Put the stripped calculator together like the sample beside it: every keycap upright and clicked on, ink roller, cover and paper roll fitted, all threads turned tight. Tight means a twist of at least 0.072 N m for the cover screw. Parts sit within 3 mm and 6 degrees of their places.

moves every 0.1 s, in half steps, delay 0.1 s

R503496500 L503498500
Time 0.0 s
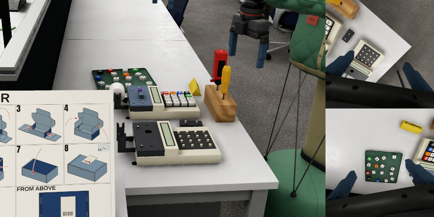C525 R506599709500600500553500415110e543563829 L567604560500600500553500415110e690565532

R503496500 B501500500
B504500500
B508500500
B512499500
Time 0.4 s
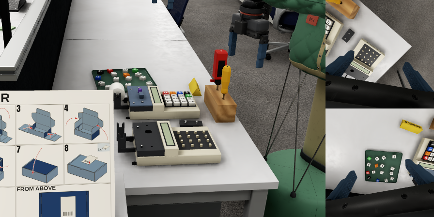C525 R506598709500600500553500415110e543563829 L566604559500600500553500415110e689565532

B516499500
B520499501
B523499501
B526499500
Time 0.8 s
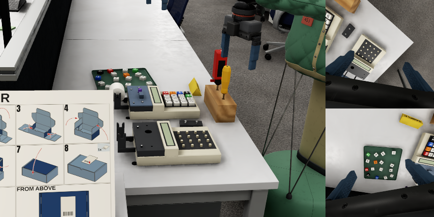C525 R499599705500600500554500416110e537563825 L560604555500600500553500415110e684565529

B528499500
B531499501
B533499501
B534498500
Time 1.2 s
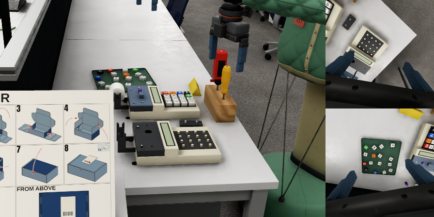C525 R488598698500600500554500416110e526563819 L549604549500600500554500416110e674565523

B534498500
B534499501
B534499501
B534499500
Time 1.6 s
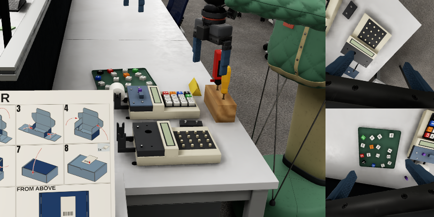C525 R475599691500600500554500416110e514563812 L537604541500600500554500416110e662565515

B532499500
B529499500
B527498501
B524499501
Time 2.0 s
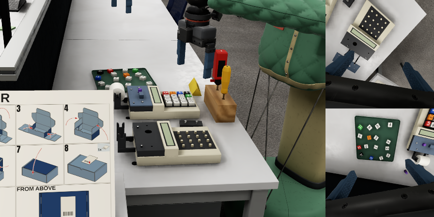C525 R464599684500600500554500416110e502563805 L525604534500600500554500416110e650565508

B521499500
B518499500
B514499500
B510500500
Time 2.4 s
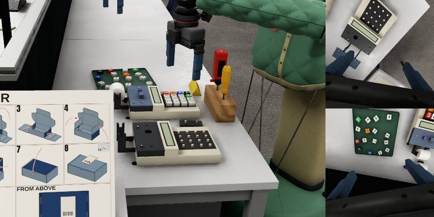C525 R457599679500600500554500416110e493563800 L518604530500600500554500416110e642565504

B506500500
hold
hold
hold
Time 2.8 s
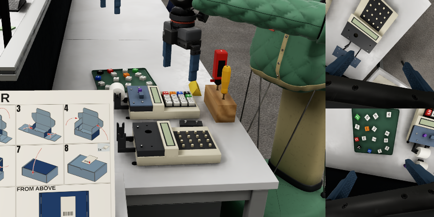C525 R455599678500600500554500416110e491563798 L516604529500600500554500416110e640565502

hold
hold
R523498519500510500460 L507474496
R547496543500520500460 L517446491
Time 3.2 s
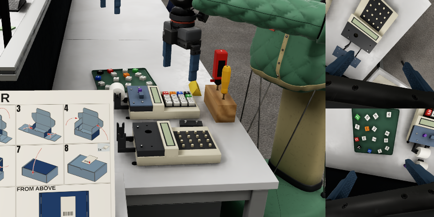C525 R455599679500600500553500415110e491563798 L516604529500600500554500416110e640565502

R568494565500528500460 L541430481
R578498572500532500460e536520563 L563436466
R578520572500536500460e541524564 L580452452
R570546562500536500500 L587474445
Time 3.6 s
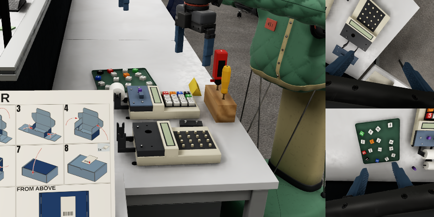C525 R469599693500600500534500406042e498567811 L526591523500600500554500416110e647561502

R553572549501536499500 L588490443
R537592536501536499500 L588496443e575510492
R527606526501536499500 L592498442
R522606518500534500500 L591498446
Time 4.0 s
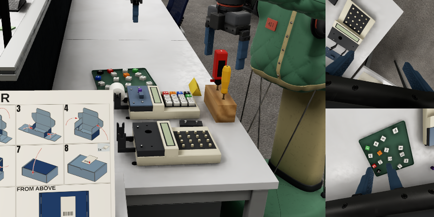C525 R479617702500600500507500400030e507575824 L545589511500600500554500416110e665563499

R517608514500536500500 L590504448
R513606510500536500500e503518506 L584508451
R509610508500536500500 L566512461
R506608506499534501500 L541514475
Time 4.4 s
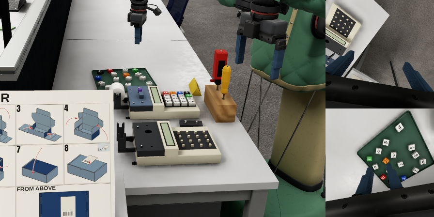C525 R482641705500600501480501402030e510582828 L563590500500600500554500416110e683568498

R504608504499534501500 L518510490
R504604504500534500500
R503582503500528500500
R503556503499518501500e488504486
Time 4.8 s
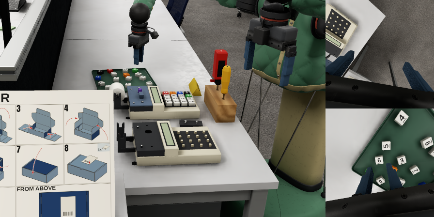C525 R483664706500600501456501410030e509587827 L566593498500600500554500416110e688570498

R501524501499508501500
R501506501
hold
R501496501500500500500
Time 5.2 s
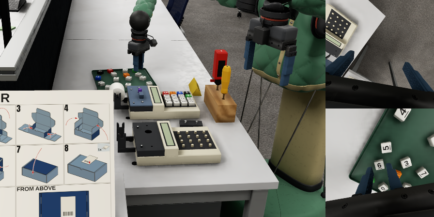C525 R483669706500600500451500413030e509587827 L566592498500600500554500416110e689570498

hold
hold
R503496500 L504496501
R503494500 L504494501
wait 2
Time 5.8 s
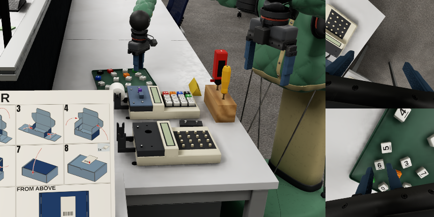C525 R483669706500600500451500413030e509587827 L567592498500600500554500416110e689570498

hold
R500512503500504500500
R500526503499506501500
R501526501
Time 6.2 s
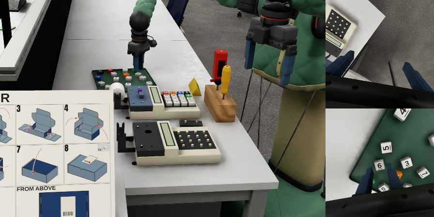C525 R483671706500600500450500414030e509587827 L567592498500600500554500416110e689570498

R501518501
R501508501
R501500501500500500470
R501498501
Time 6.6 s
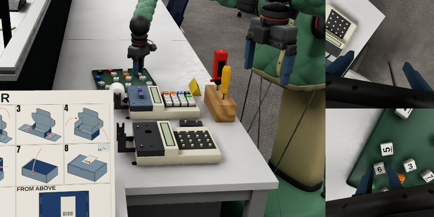C525 R483674706500600500449500414030e508589826 L566592498500600500554500416110e689570498

hold
hold
R501494501
R501470499500504500500
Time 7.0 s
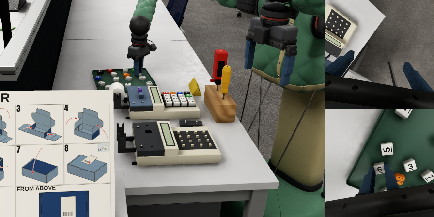C525 R483674706500600500449500414021e508589826 L567592498500600500554500416110e689570498

R504442493500510500500
R512426467500526500500
R522428437500540500500
R528446413500546500500e435466420
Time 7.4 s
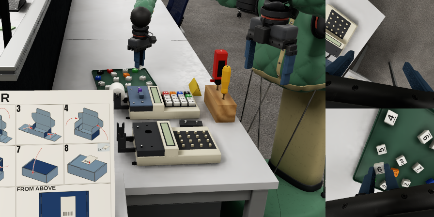C525 R484665703500600500441499419021e507587825 L567592498500600500554500416110e689570498

R534468399500550500500
R535484392500550500500 L501498501
R535494392500550500500
R534496396499548499500e437484381
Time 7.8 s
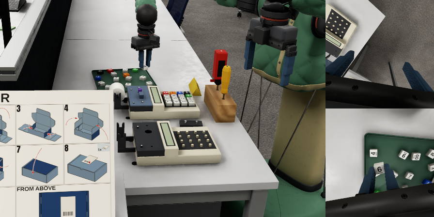C525 R491657680500600501414500449021e493581807 L566592498500600500554500416110e689570498

R536498393497548500500e441484376
R536496393499548501500e448488372
R536498396499548501500e455494373 Le487500499
R536498393500550500500e460498372
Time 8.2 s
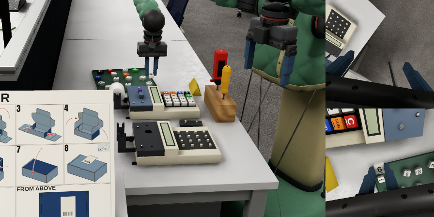C525 R498657657500600501402500483021e481577782 L567592498500600500554500416110e689570498

R534496393499550499500e468496369
R534500396497548500500e475500376
R534498396499548501500e481504376
R534496396499550501500e488502371
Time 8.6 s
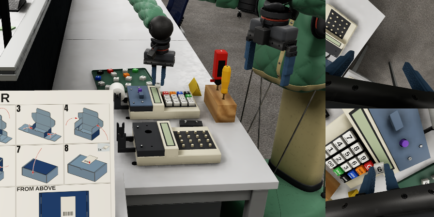C525 R505657633500600501402500519021e474576756 L567592497500600500554500416110e689570498

R535496395499550501500e494500374
R535496395497548500500e501502376
R535496395499548499500
R534496396500548500500
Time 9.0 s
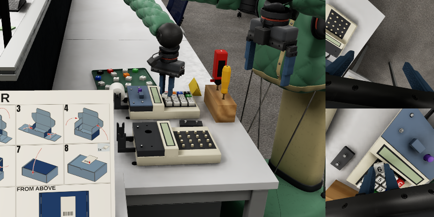C525 R513657610500600501415500553021e473575730 L567592497500600500554500416110e689570499

R535498395499550501500
R535498395499550501500
R534498396497548500500e525510388
R535498395497548500500e532508383
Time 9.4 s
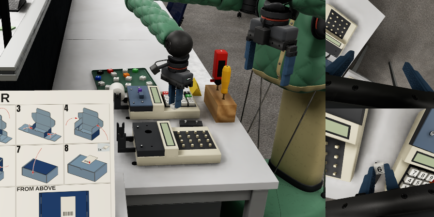C525 R520657587500600501440499580021e475576705 L567592497500600500554500416110e689570498

R534498396499548501500
R534502399500548500500
R531506405499544501500
R523514430499534501500
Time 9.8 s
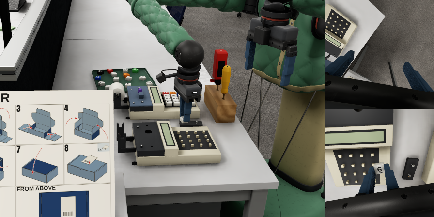C525 R527658564500600501472499596021e482577682 L567592497500600500554500416110e689570498

R513518460497524500500
R505512483
hold
R501496501500500500500
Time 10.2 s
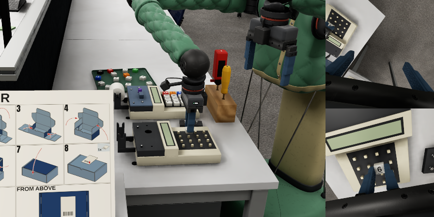C525 R529661555500600500486500599021e487580672 L567592498500600500554500416110e689569498

hold
R501500501
R501508501
R503514503
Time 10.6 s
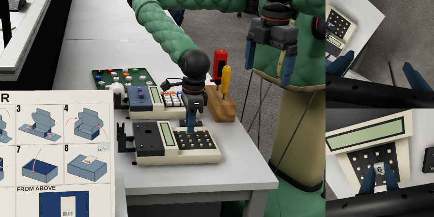C525 R530662555500600501487499599021e487580672 L567592497500600500554500416110e689569498

R503516503
R500516503
R500518503
R500522503
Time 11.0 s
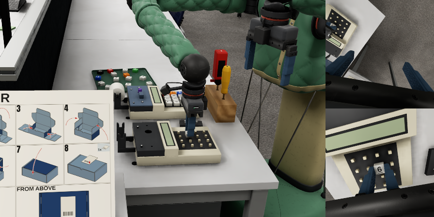C525 R530665555500600501486499599021e487582671 L567592498500600500554500416110e689569498

R501516501
hold
hold
R501506501
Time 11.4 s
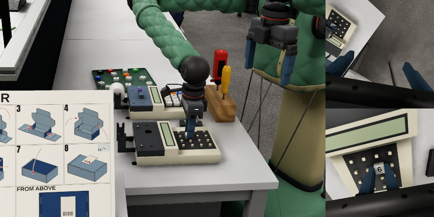C525 R530666555500600501487499599021e487583671 L567592498500600500554500416110e689569498

R501498501497500500510
R501498501497500500509
hold
hold
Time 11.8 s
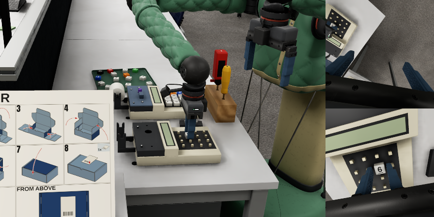C525 R530667555500600500486500599031e487583671 L566593497500600500554500416110e688570498

R501490504
R500468506500502500500
R496446513500504500500
R484434537500506500500
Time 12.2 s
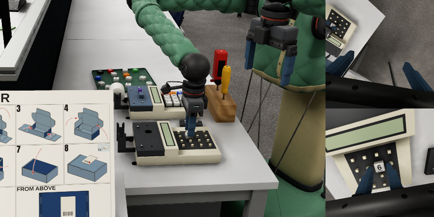C525 R530663556500600500487500599030e487581672 L567592498500600500554500416110e689569498

R471440564500510500500e477466556
R462460585500512500500
R459482597500512500500
R458494601501512499500
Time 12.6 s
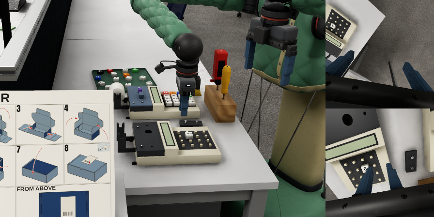C525 R523653570500600500495500600030e482573685 L567592498500600500554500416110e689569498

R455496601501512499500
R455498601500512500500
R456498600500512500500e480500592
R456498603500512500500
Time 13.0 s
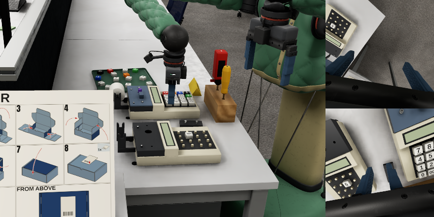C525 R515652588500600500502500600030e476573706 L567592498500600500554500416110e689570498

R455498601501512499500
R455498598501512499500
R452498601501512501500e496504599
R451498600501512501500e500504598
